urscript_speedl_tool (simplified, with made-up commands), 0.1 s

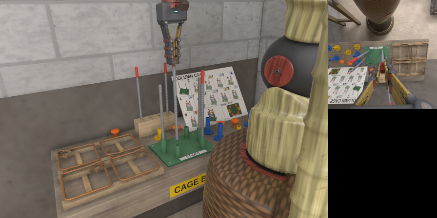R 28 111 795, 0 100 0, -88 0 -47, 10. Base. Camera 518, -2 35 94, 100 5 0

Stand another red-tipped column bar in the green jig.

speedl(in_tool([-0.004, -0.005, 0.022, 0.00, 0.00, 0.00]), a=5)
rq_move(255)
set_base([0.000, 0.000, 0.00])
